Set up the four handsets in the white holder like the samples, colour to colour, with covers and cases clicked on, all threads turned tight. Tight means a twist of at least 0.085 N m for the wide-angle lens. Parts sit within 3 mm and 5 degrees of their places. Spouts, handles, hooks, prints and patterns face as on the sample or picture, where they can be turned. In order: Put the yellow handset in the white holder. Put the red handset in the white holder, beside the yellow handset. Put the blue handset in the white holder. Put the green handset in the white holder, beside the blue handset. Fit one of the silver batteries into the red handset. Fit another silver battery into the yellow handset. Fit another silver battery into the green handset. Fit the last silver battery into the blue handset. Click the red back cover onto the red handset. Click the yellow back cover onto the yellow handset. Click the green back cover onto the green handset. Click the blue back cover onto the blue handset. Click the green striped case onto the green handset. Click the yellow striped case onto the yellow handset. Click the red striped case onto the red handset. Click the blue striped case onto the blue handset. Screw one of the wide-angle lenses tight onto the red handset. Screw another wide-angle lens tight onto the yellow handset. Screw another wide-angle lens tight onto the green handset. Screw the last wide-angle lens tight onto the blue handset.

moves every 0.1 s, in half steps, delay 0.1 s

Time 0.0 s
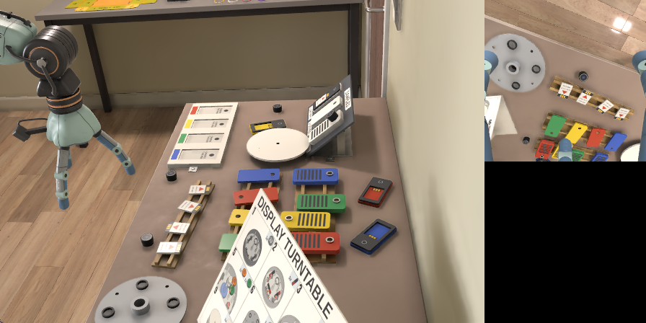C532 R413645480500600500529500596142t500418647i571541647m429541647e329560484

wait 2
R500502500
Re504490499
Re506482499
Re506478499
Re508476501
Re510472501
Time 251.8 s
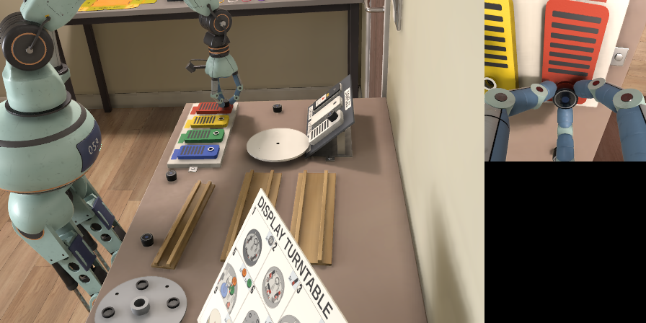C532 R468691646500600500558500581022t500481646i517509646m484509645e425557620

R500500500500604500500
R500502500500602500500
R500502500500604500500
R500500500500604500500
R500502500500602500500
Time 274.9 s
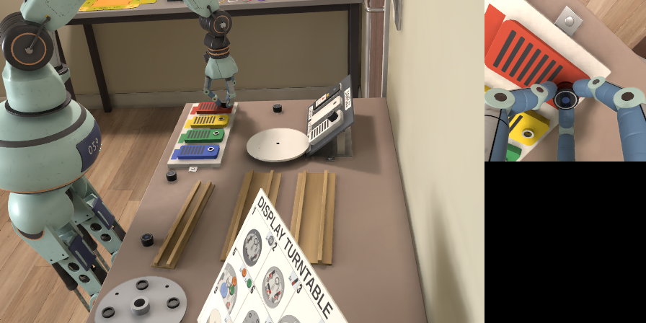C532 R468691646500600500600500496021t500482645i518508645m485510644e426558620

R502500502500516500500m518483487
Ri473494485m517481487
hold
Rt500513494i479496490m514488491
Rt500505498i493498497m504495497
Rt500499500i501500500m499500500
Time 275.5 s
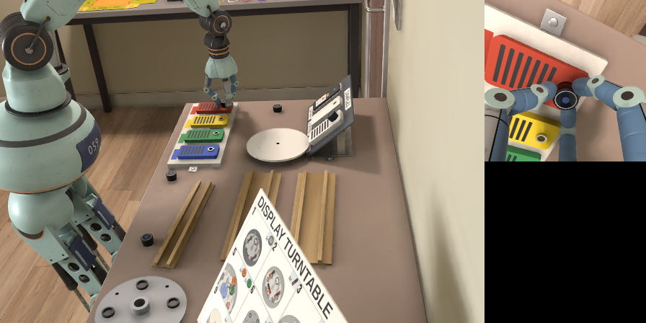C532 R468691646500600500598500478021t500482645i518506645m487512644e425558620

Rt500497500i503502500m497501500
R500502500t500496500i504503500m496502500
hold
Rt500498500i501501500
Rt500497500i501503501m496500501
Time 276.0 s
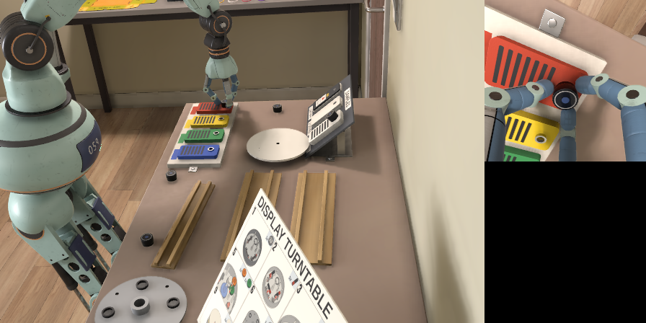C532 R468692646500600501598500478031t500477646i523508645m483514645e426558620

R500498500i501504501m496499501
R500490500t500497501i501504501m496499501
R500482500m497500501
R500474500
R500470500
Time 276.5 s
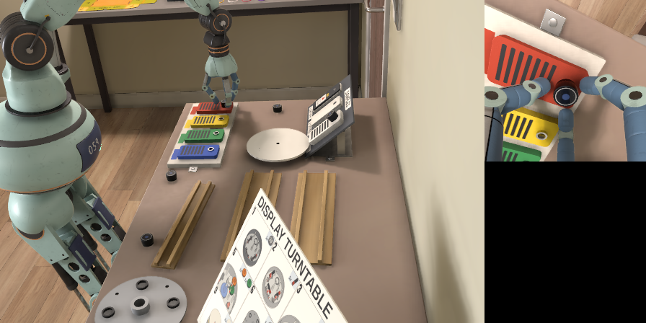C532 R468690646500600500598500478037t500473646i524513646m478514646e425556620

R500482500
R500494500m499500500
hold
hold
R497492484t500499500i501501500m499500500
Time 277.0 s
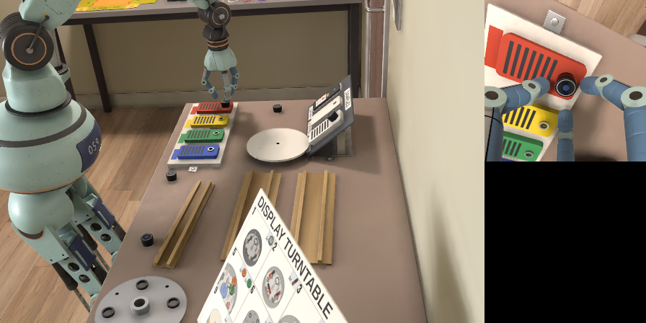C532 R468686646500600500598500478039t500473647i524513646m476514646e423554619

R491482464
R484472439500498500500t500499500
R479468419
R475474409498498500500
R474484403
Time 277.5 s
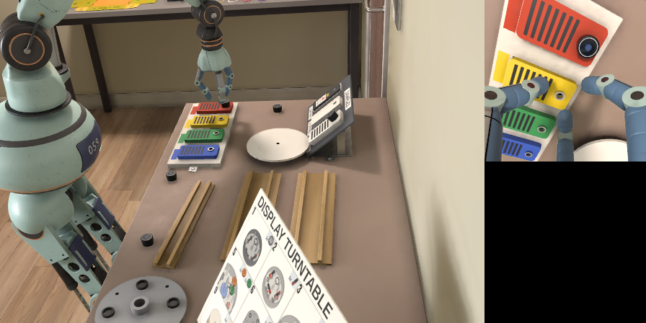C532 R464679631500600501598500479040t500472647i525514646m476514646e419547611

R474492403500498502500
R474496401
R474500399498498500500
R474500401498498500500
R474500401498498500500
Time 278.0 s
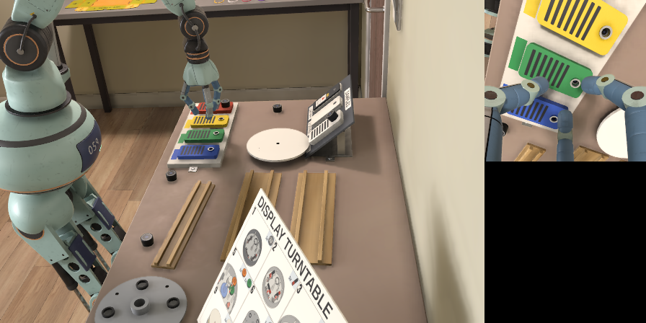C532 R457678603500600501598500481041t500472647i525514646m476514646e415540597

R474500403498498500500
R474500401
R474500401498498500500
R476500401
R474500401500498502500
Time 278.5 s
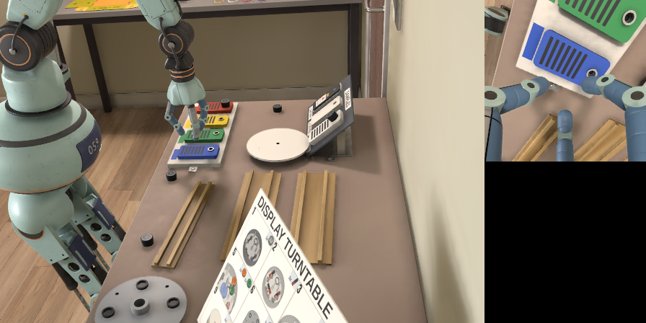C532 R450678576500600500599500483041t500472647i525514646m476514646e412538583

R474500401500498502500
R474500401498498500500
R474500401
R474500401498498500500
R474500401
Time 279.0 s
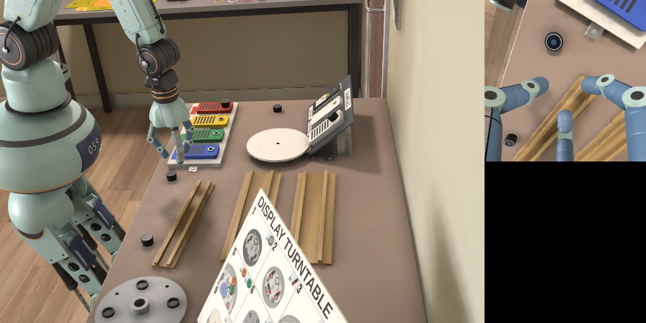C532 R443678549500600501599500484041t500472647i525514646m476514646e408538568

R474500401498498500500
R474500401
R474502401498498502500
R474508401
R474514403498498500500
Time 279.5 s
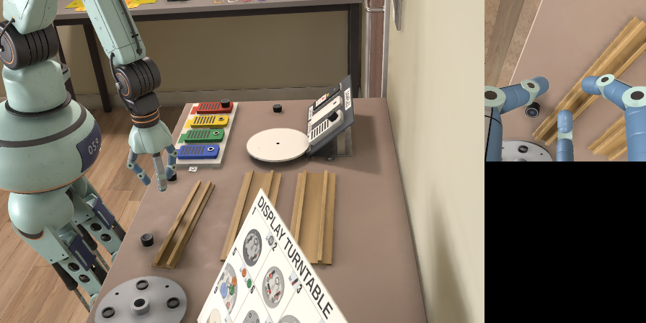C532 R436678521500600501599500486041t500472647i525514646m476514646e404541554

R475522407
R477530415498498500500
R482528435
R488522456498498500500
R495512478
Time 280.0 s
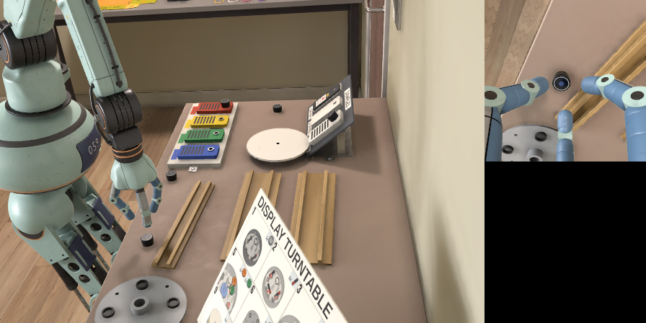C532 R430685499500600500599500488041t500472647i525514646m476514646e402549539

hold
hold
hold
R502514500
R502530500
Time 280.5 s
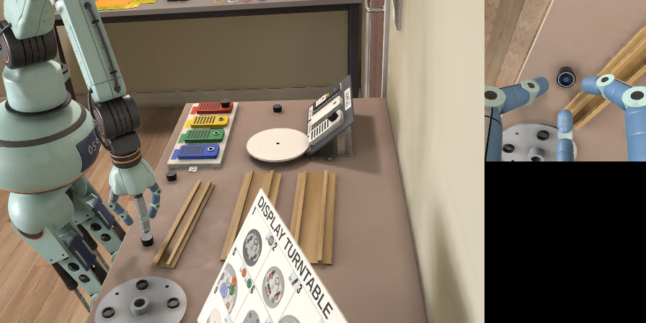C532 R430686497500600500599500489041t500472647i525514646m476514646e402551537

R502538500
R502540500
R502536500
R500528500
R500514500
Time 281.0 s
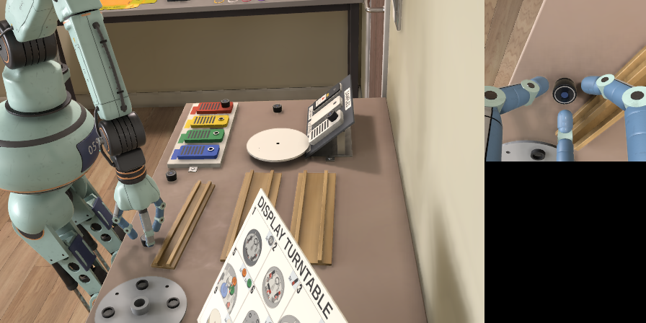C532 R430696497500600500599500489041t500472647i525514646m476514646e406557533

R500504500
hold
Rt500512500i490495500m510494500
hold
Rt500511500i490494500m510494500
Rt500502499i497498499m503498499
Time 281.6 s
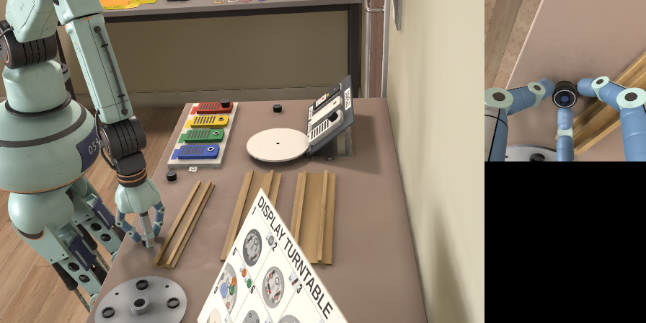C532 R430697497500600500599500489030t500478647i520512647m480511647e406559532

Rt500505497i494496496m507496496
Rt500506496i492496495m508496495
Ri493496496
hold
Rt500505498
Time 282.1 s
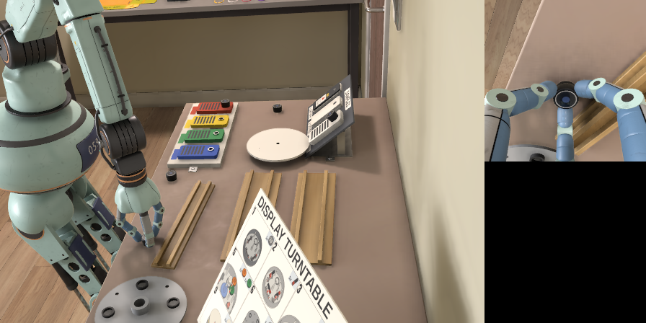C532 R430697497500600500599500489023t500482646i517510646m483510646e406559532

hold
hold
R500480500
R502458506500496500500
R507446528500480500500
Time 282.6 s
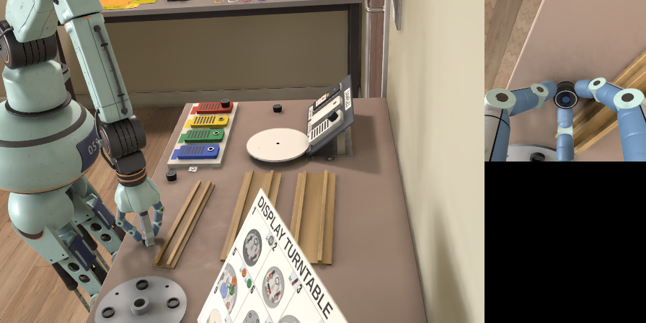C532 R430695497500600500599500489023t500481646i517510646m483510646e406557533

R516444553500460500500
R521448573502444502500
R525454585502436502500
R527464589500434500500
R527476591500434500500
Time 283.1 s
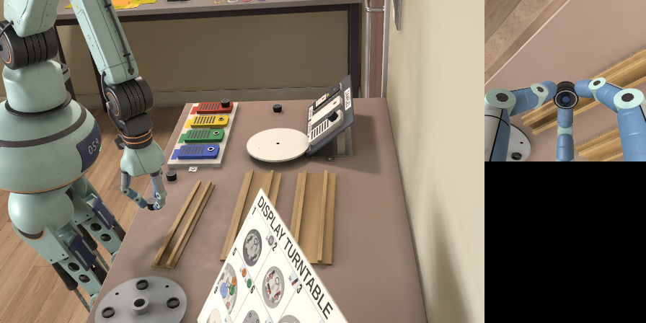C532 R434681513500600500596500528023t500481646i517510646m483510646e404545547

R527488595502434500500
R528496597502434500500
R528500597500434500500
R528500597500434500500
R526500597502434500500
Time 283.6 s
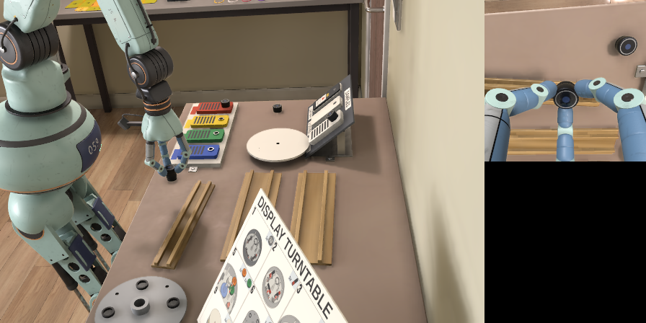C532 R442678539500600499560501580023t500481646i517510646m483510646e407539562

R528500597502434500500
R528500597502434500500i493497497m506495497
R528500597502434500500
R526500597502434500500
R526500597502436500500
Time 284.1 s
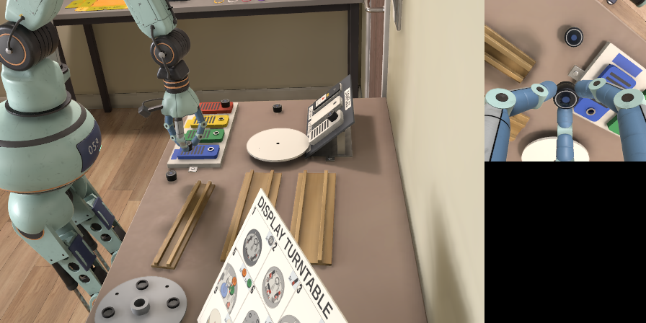C532 R449678566500600499500501600023t500481646i517510646m483509646e411538576

R528500597502436500500
R528500597502434500500
R528500597502434498500
R528500597502434498500
R526502597502434500500
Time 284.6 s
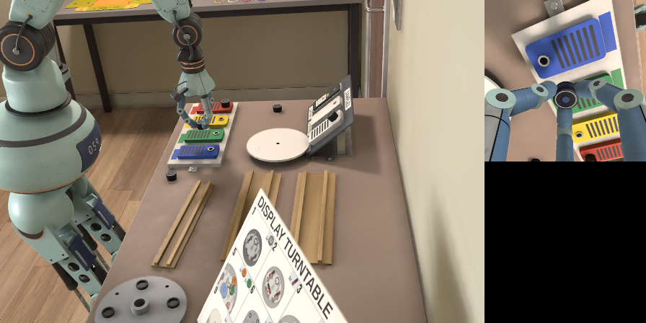C532 R457678593500600499441501581023t500481646i517510646m482509646e414539590

R527506595502434500500i494496497m508496497
R527518591502436500500
R523528583500440500500
R518528565500452500500
R512522542502468498500
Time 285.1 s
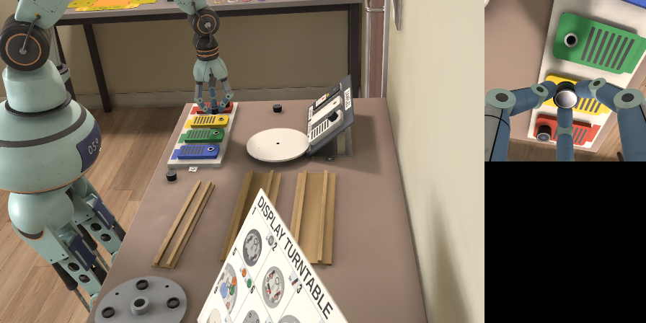C532 R463681619500600499405500531023t500481646i517510646m483510646e420546604

R507512522502482498500
hold
hold
hold
hold
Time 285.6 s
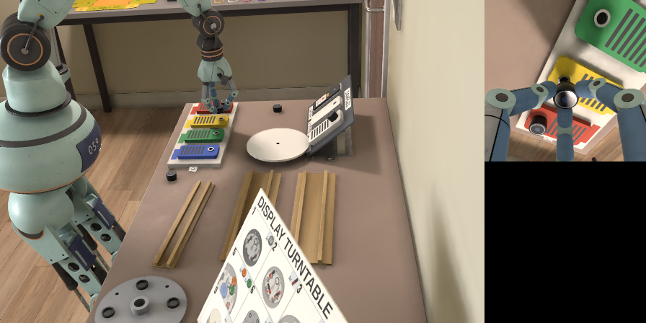C532 R465684625500600500401500515023t500481646i517510646m483510646e422548608

R502514500
R504528500
R504530500
R502520498
R500510498
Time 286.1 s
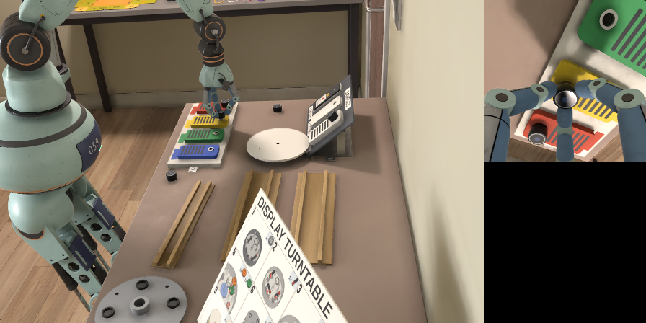C532 R466689625500600500401500515023t500481646i517510646m483510646e425552608

hold
R500500500
hold
R500500500500504500500t500506497i492495496m510495495
R500500500500524500500t500511495i487492493m515492492
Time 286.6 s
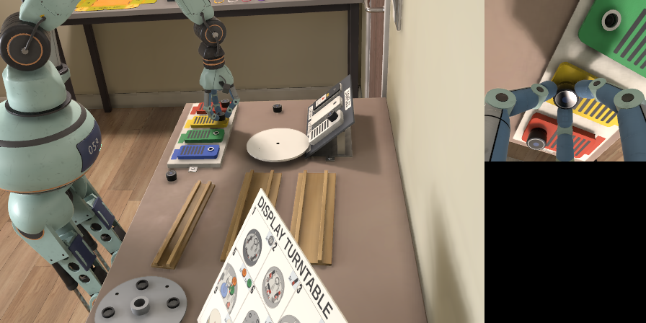C532 R466690624500600500401500516023t500481646i517510646m483510646e425552608

R500500500500548500500i486492492m516491491
R500500500500572500500
R498500500500592500500m515491492
R498500500500600500500
R500500500500602500500t500511495
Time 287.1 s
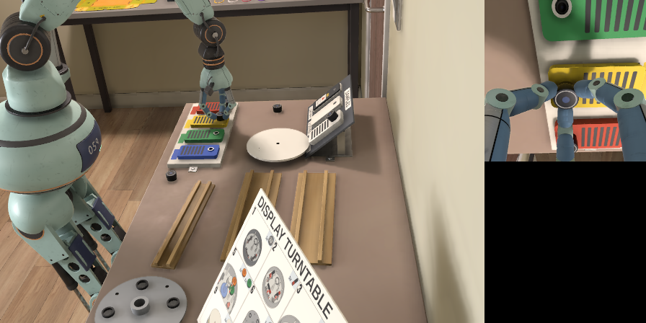C532 R466690624501600500429500571022t500482646i517509645m484510646e425552608

R500500500500602502500
R500500500500604502500
R500500500500604500500
R500500500500604500500
R500500500500602500500
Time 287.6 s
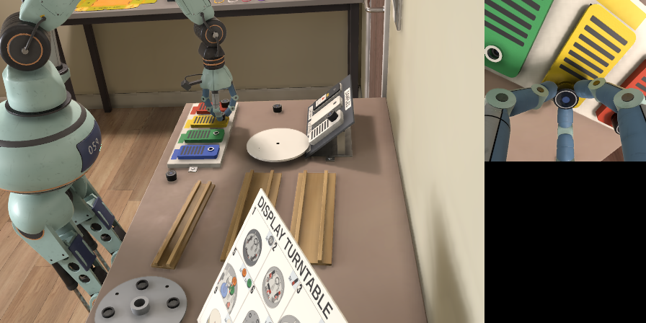C532 R465690624500600500519500598022t500482646i517509645m484510646e425553608

R500500500500602500500
R500500500500602500500
R500500500500602500500
R500500500500604500500
R500500500500602500500
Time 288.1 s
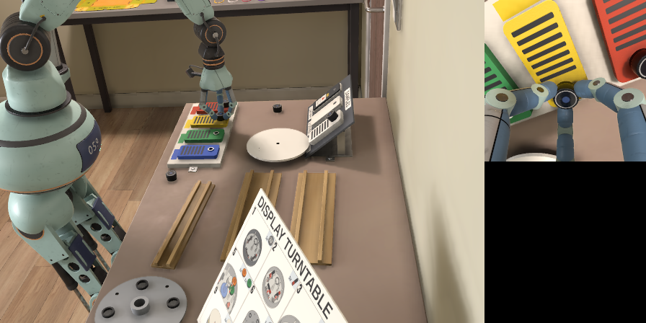C532 R465690624500600500592500539022t500482646i517509645m484510646e425553608

R502500500500602500500
R502500500500604500500
R500500500500602500500
R500500500500602500500
R500500500500602500500i485494493m514491492
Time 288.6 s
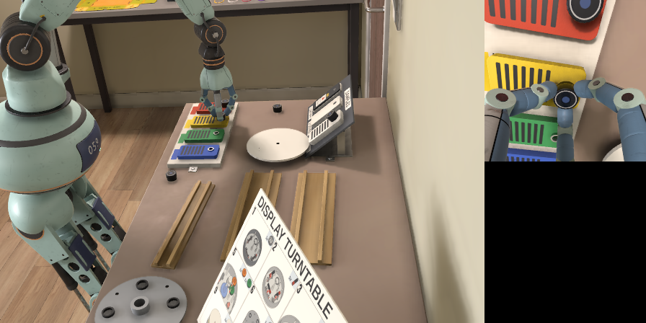C532 R465690625500600500584500446022t500482646i517509645m484509646e425553608

R500500500500604500500
R500500500500604500500
R500500500500602500500
R500500498500602500500
R500500498498604500500
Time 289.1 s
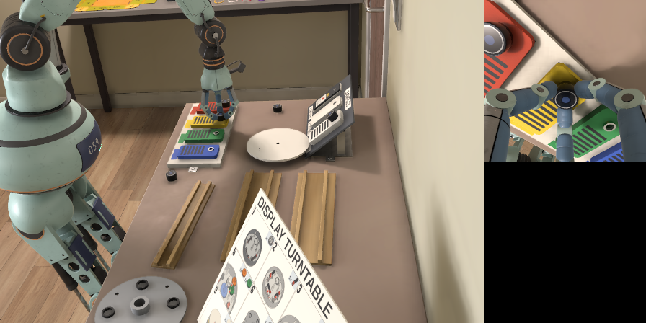C532 R465691625500600501502501400022t500482646i517510645m483509646e425553608

R500500500498604500500
R500502500500600500500
R500500500500582500500
R500500500500560500500
R500500500500532500500
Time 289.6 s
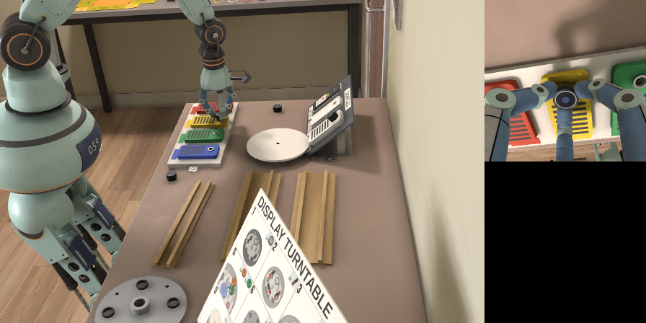C532 R466691625500600500424500435022t500482646i517510645m483509646e425553608

R498500498500510500500
Ri487492494m515491492
R500500500
Rt500509496i490494495m512494494
R500500500498498500500t500503499i496498498m504498498
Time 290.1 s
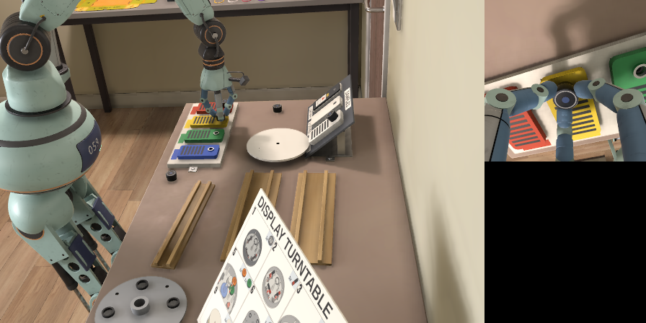C532 R465691625500600501418500442022t500482646i517510646m483509646e425553608

R500500500500494500500t500499500i501501500m499500500
R500500500500484500500t500497500i503502500m497501500
R500500500500470500500t500496500i503502500m497502500
R500500500500440500500
R500500500500416500500t500497500
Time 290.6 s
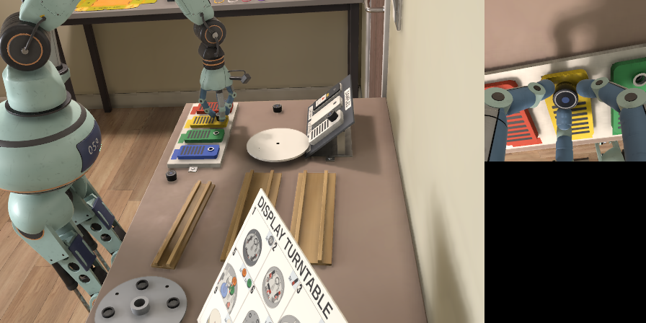C532 R465691625500600500431500428029t500478646i519512646m480511646e425553608

R500500500500406500500i501500500m499501500
R500500500500402500500t500498500i502500500m499501500
R500500500500402500500m499501500
R500500500500402500500
R500500500500402500500
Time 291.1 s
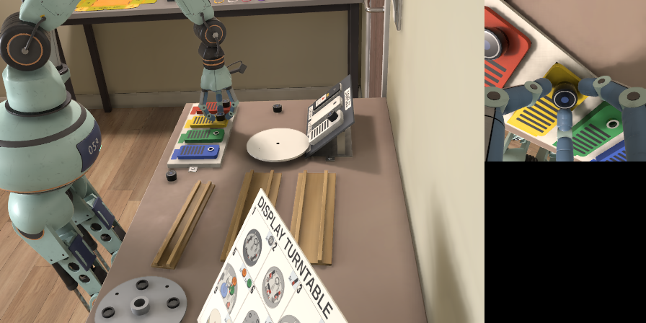C532 R465691625500600500514500401034t500475646i522512646m478512646e425553609

R500500500500402500500
R500500500502402500500
R500500500502402500500
R502500500500402500500
R500500500500402500500
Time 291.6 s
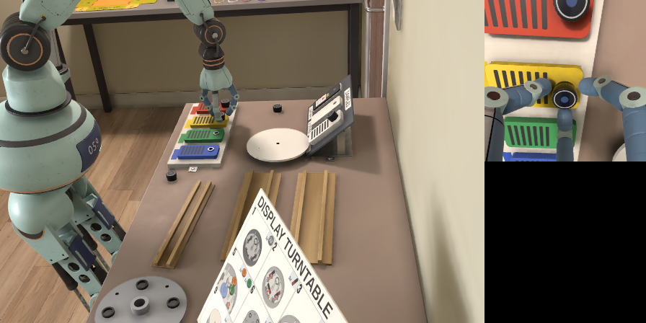C532 R465691625500600500583500444035t500475646i522512646m478512646e425553608

R500500500500402500500
R500500500500402500500
R500500500500402500500
R500500500500406500500t500505500i496498500m505498500
R500500500500420500500t500511500i491495500m510495500
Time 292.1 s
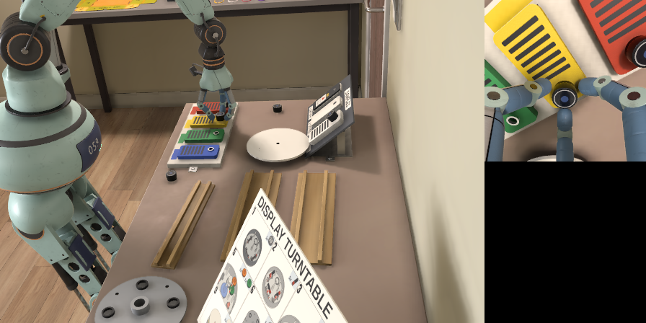C532 R465691625500600500594500533035t500475646i522512646m478512646e425553608

R500500500500438500500t500506500i495498500m505498500
R500500500500462500500t500503499i495498498m505497498
R500500500500484500500t500507496i490494494m510494494
R500500500500498500500t500511494i485491491m516491491
R500500500500510500500i486491492
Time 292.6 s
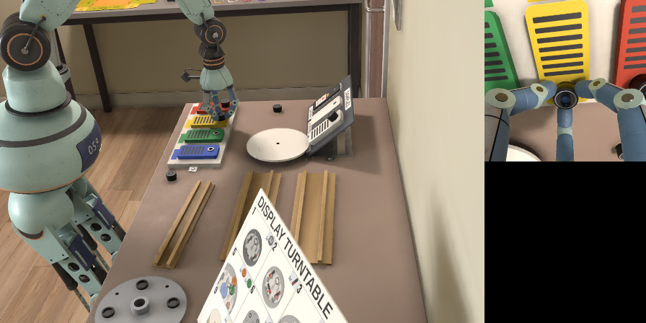C532 R465691625500600500567500574022t500481646i517510646m483509646e425553608

R500500500500532500500m515493492
R500500500500556500500
R500500500500582500500
R500500500500600500500
R500500500500608500500
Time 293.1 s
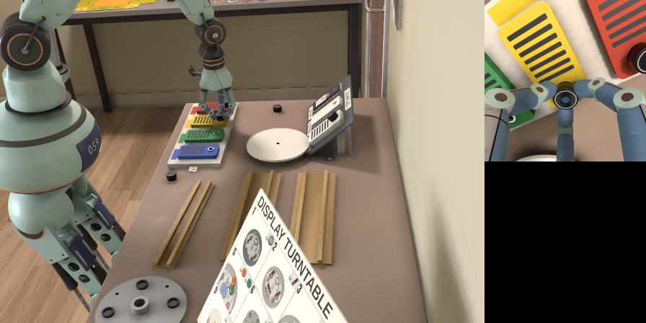C532 R465691625500600500595500531022t500481646i517509645m484510646e425553608

R500500500500608500500
R500500500500608500500i485493493m513491493
R502500500500610500500
R502500500500608500500
R500500500500608500500
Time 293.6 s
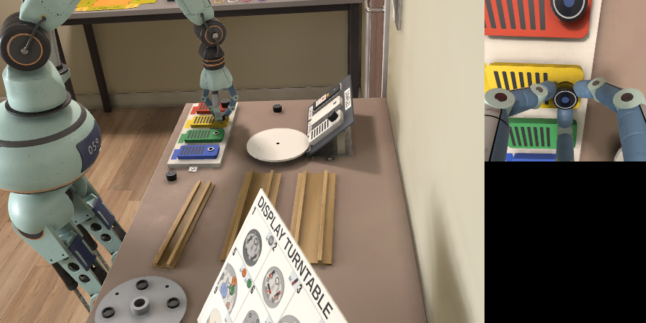C532 R466691625500600500576500435022t500481646i517509645m483509646e426553608

R500500500500610500500
R500500500500608500500
R500500500500608500500
R500500500500610500500
R500500500500608500500
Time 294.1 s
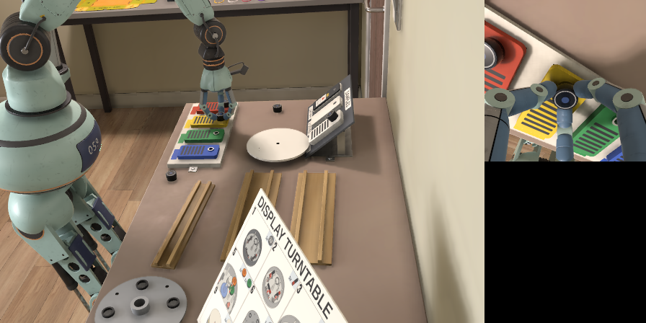C532 R466691625500600500483500401022t500481646i517509645m483509646e426553608

R500500500500606502500
R500500500500586502500
R500500500500562500500
R500500500500532500500
R500500500500512500500
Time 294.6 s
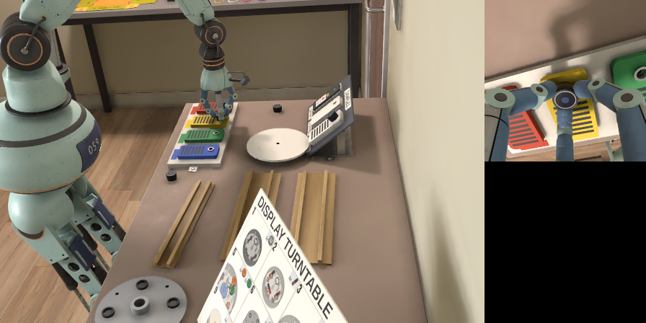C532 R466691625500600501420500440022t500481646i517509645m483509646e426553608

hold
hold
R500498500500496500500t500508496i490494495m511494494
R500498500500492500500t500503499i496498499m504498499
R500500500500484500500t500499500i501501500m499501500
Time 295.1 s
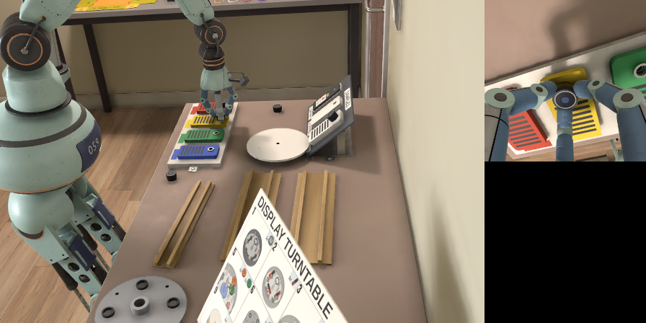C532 R466691625500600501418500443022t500481646i517509646m483509646e426553608

R500500500500470500500t500497500i503502500m497502500
R500500500500440500500t500496500m497502500
R500500500500414500500i502501500m498501500
R500500500500404500500i502501500m498501500
R500500500500402500500t500499500m498501500
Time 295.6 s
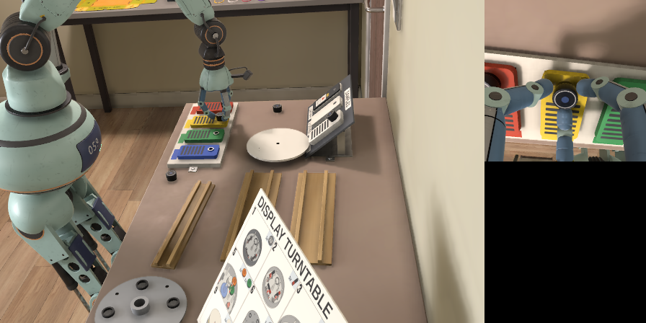C532 R465691625500600500458500409030t500476646i520511646m480511646e426553608

R500500500500402500500t500499500m499501500
R500500500500402500500t500499500i501501500m499501500
R500500500500400500500
R500500500500400500500
R500500500502402500500i501501501
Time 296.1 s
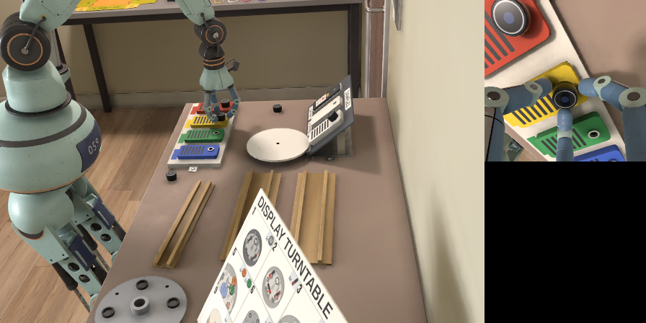C532 R465691625500600500549500413034t500475646i521512646m478512646e426553609

R500500500502402500500t500499501
R500500500500402500500
R500500500500402500500
R500500500500402500500
R500500500500400500500
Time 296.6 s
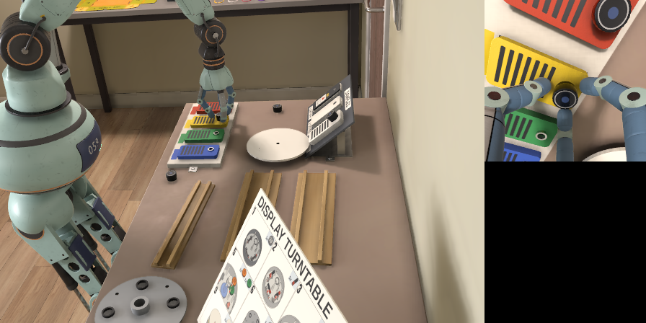C532 R465691625500600500599500488036t500474647i522513647m478512646e426553608

R500500500500400500500
R500500500500404500500t500507500i495497500m505498501
R500500500500420500500t500504499i498499499m502500500
R500500500500440500500t500507497i492495497m507496497
R500500500500464500500t500506500i496497500m505497500
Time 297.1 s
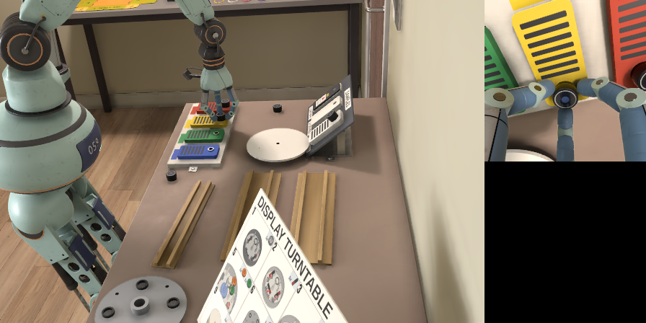C532 R465691625500600500575500566028t500479646i519511646m481511647e426553609

R500500500500484500500t500503501m503498501
R500500500500498500500t500502499i497498498m504498498
R500502500500510500500t500507495i490494494m510495494
R500502500500532500500t500511493i485491491m515492491
R500500500500556500500i486492492m514492492
